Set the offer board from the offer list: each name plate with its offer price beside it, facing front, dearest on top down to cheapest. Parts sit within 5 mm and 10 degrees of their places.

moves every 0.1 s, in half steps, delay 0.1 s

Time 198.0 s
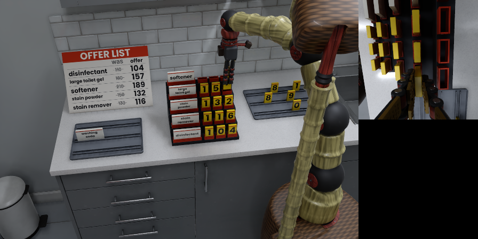C539 R548732596501600500488500599011e597645505

R504518500
R504518500
R504516500
R502508500
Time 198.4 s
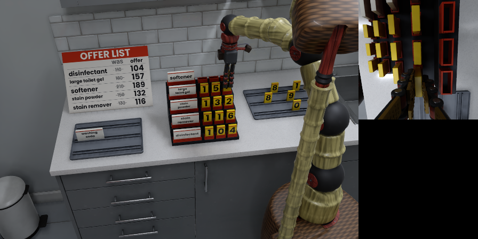C539 R548736596501600500488500599011e597646505

hold
hold
R504498498
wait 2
R504498498500500500515
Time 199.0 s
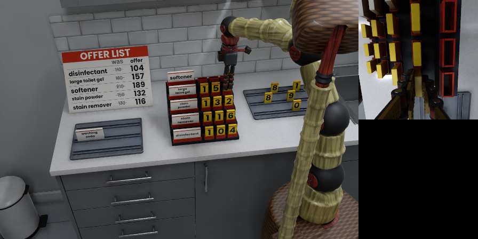C539 R548738596500600500488500599011e597646506

hold
hold
hold
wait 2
R502496500
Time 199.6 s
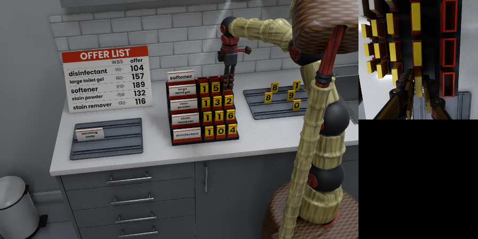C539 R548738596501600500488500599019e597646505

hold
R502490500
R504480498
R504462500
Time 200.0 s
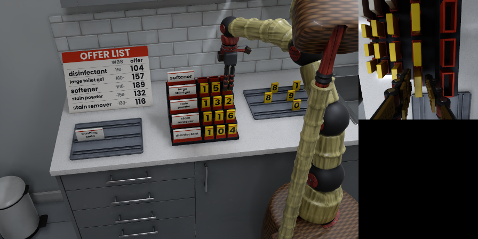C539 R548737596501600500488500599026e597646506

R506440499
R521430508
R546436522
R574464537
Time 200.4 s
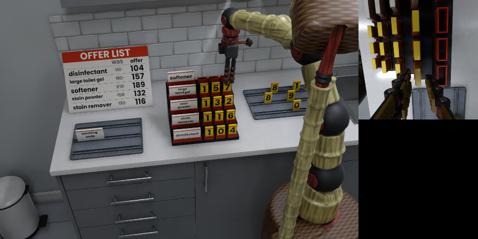C539 R549727597501600501488499599026e598644504

R591496550
R597526551
R595542549
R591548548
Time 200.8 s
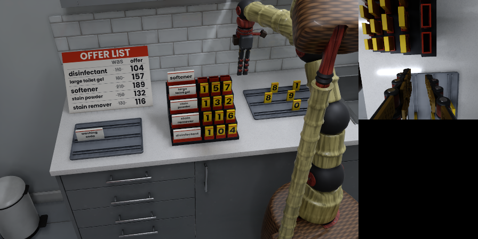C539 R566725607500600500488500599026e603645508

R591550546
R593550546
R595544547
R595534551
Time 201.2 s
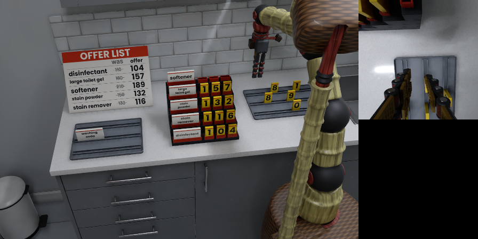C539 R585736617500600499488501599026e608648515

R599524551
R599516551
R599514551
R599516551
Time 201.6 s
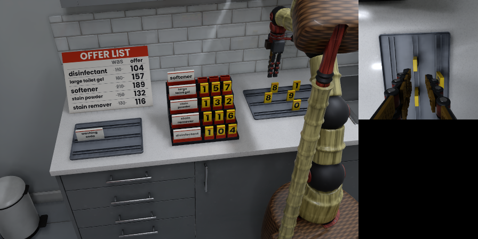C539 R606742628499600499488501599026e614653525

R599520551
R595524551
R591532550
R582540543
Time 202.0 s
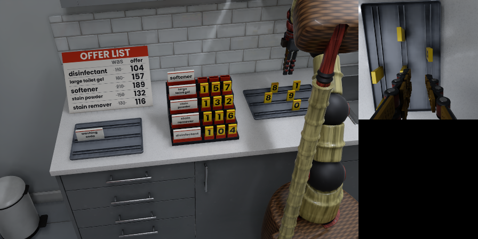C539 R627747639499600499488501599026e622660536

R569546534
R550544523
R530542515
R515534507
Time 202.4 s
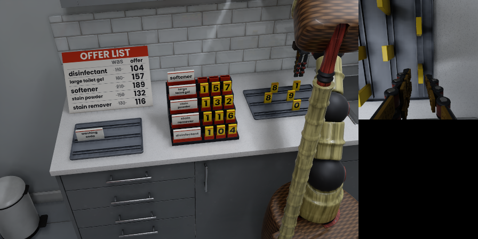C539 R643757647499600499488501599026e629669545

R504522502
R502510498
hold
hold
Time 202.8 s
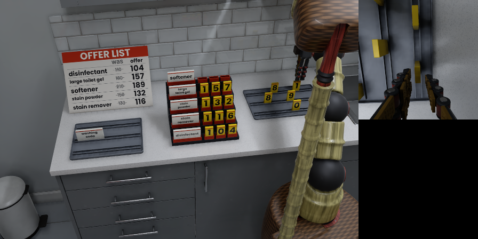C539 R645763649500600500488500599026e630671547

hold
R498496498
R498498498
R498504496500502500500
R495514494
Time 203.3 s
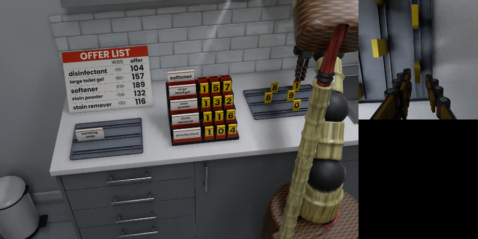C539 R645763649500600500488500599026e630671547

R495526494
R496536496
R498536498
R498530498
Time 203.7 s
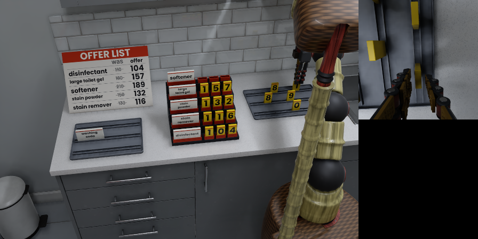C539 R644769649500600500489500599026e630673547

R500518496
R500510496
hold
hold
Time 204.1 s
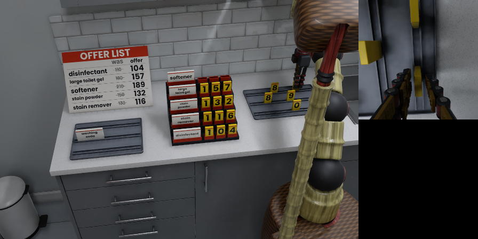C539 R644775649500600500489500599026e630674548

R498496496500502500474
hold
hold
R500496498
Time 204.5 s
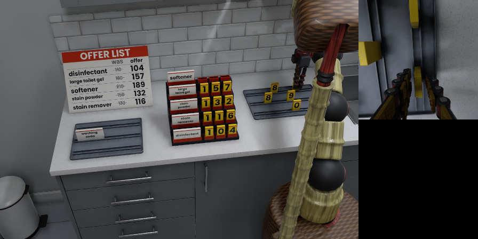C539 R644775648500600500490500600026e630674549

hold
hold
hold
hold
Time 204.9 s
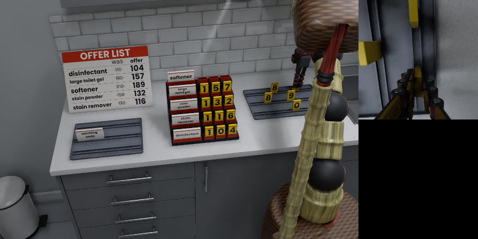C539 R644775649500600500490500600012e630674549

R500494496
R500486496
R498472496
R493450495
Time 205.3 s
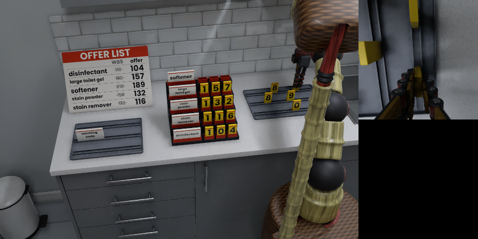C539 R644774649500600500490500600011e630674548

R485432491
R460424484
R433424474
R412434466
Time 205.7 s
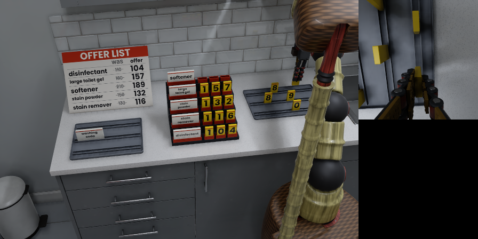C539 R640762647500600500490500600011e628669545

R404444463
R400458463
R398468463
R396476459
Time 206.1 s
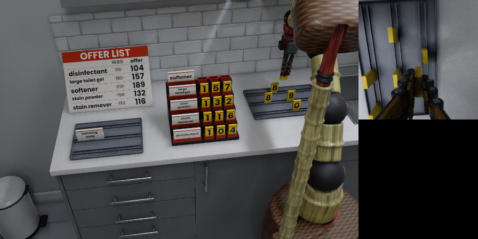C539 R621751640501600500490500600011e619661537

R396476459500498502500
R396470459
R398462461
R402452463
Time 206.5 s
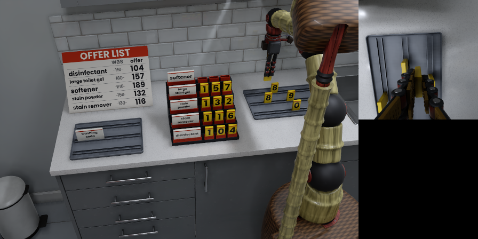C539 R599746633500600501489499599011e611656529

R408442464
R412434466
R415428468
R415428468498498500500
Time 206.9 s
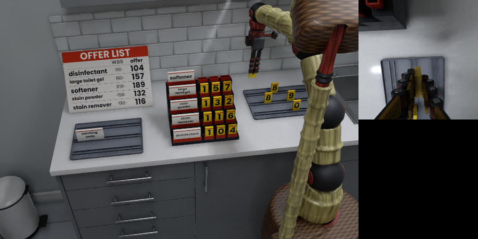C539 R579735626500600501489499599011e604653523

R415430468
R415432468
R414436466
R410442464
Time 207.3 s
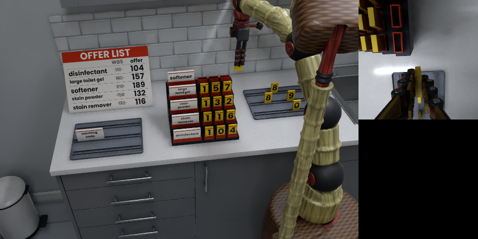C539 R560720619501600500489500599011e597651520

R406450462
R404466463
R404484463
R413500468
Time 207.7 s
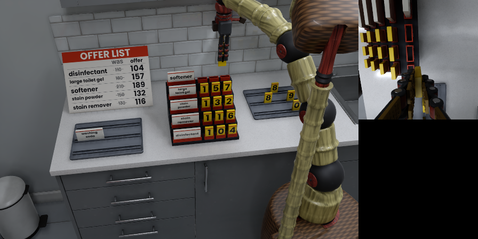C539 R540711612501600500489500599011e589652520

R427514473
R448522479
R466526485
R483522492
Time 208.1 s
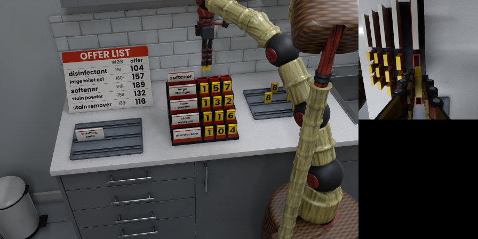C539 R523713606501600500489500599011e582655519

R495516494
hold
hold
hold
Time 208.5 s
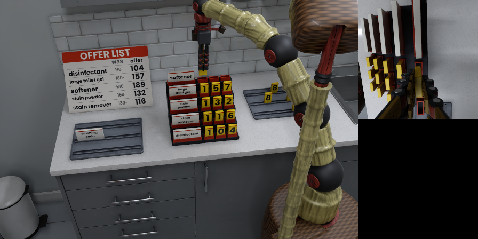C539 R521717605501600500489500599011e581655519

R500508502
R500520504
R502524502
R504518500
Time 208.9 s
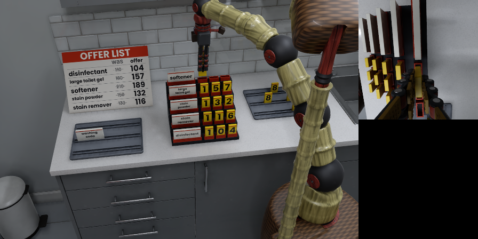C539 R520720606501600500489500599011e581656519

R504516498502500502500
R504518498
R504520500
R502514500
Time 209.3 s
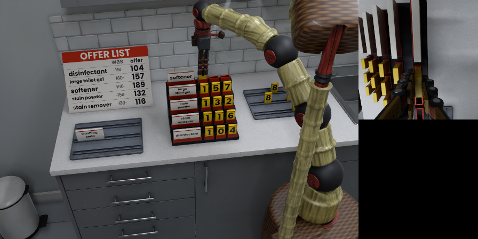C539 R520724606500600501489499599011e581655519

R502508500
hold
hold
R504498498500500500515
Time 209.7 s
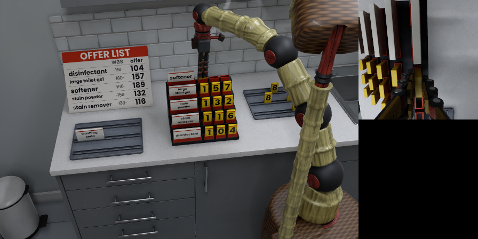C539 R520727606500600500489500599011e581656519

hold
hold
hold
hold
hold
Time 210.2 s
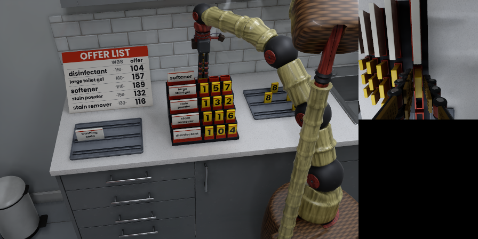C539 R520727606501600500489500599023e581656519

R504494500
R504486500
R504474500
R504454498
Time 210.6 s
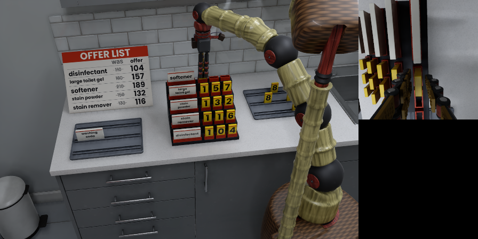C539 R520726606501600500489500599026e581656519

R510436499
R532432501
R561446506
R587476510
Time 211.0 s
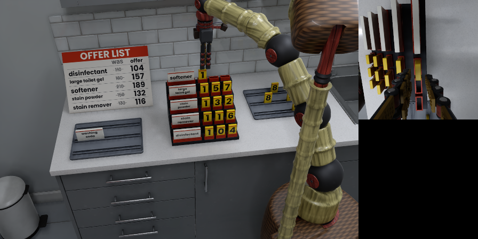C539 R524714606501600501489499599026e582654519

R602506515
R604532516
R600542517
R596548517
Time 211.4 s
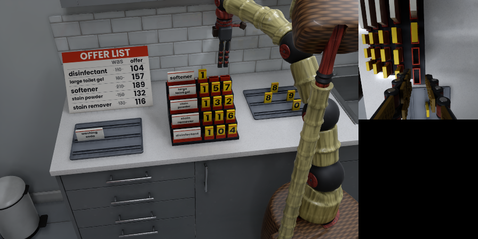C539 R545717609500600500489500599026e592650516

R596548517
R598548519
R598548519
R596550521
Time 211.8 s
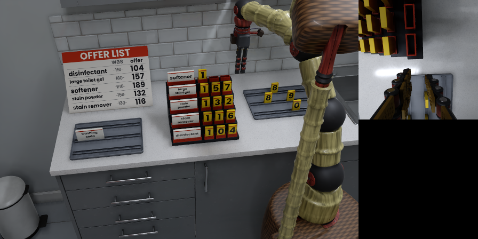C539 R565728614500600500489500599026e600648515

R592554522
R590556522
R586560522
R582562521
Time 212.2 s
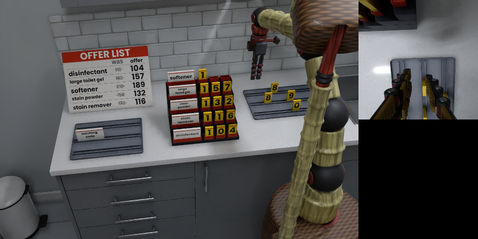C539 R584740618500600500489500599026e606649517

R576564519
R564560518
R551556513
R533550507
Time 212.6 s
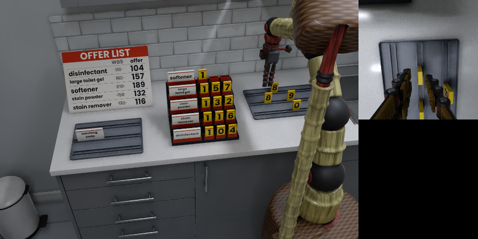C539 R599754623499600500489500599026e611653522

R518542502
R508526499
R504516498
R500504498
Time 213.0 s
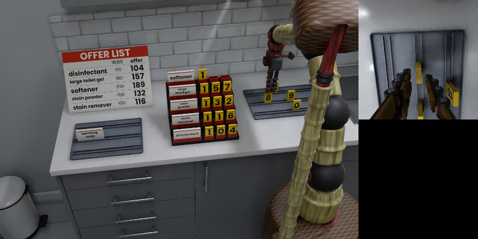C539 R603762624500600500488500599026e613655526

hold
hold
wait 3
R496496496
hold
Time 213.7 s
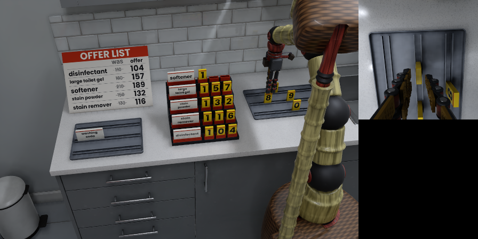C539 R603763624500600500489500599026e613655526

hold
hold
R500504498500502500500
R502514498
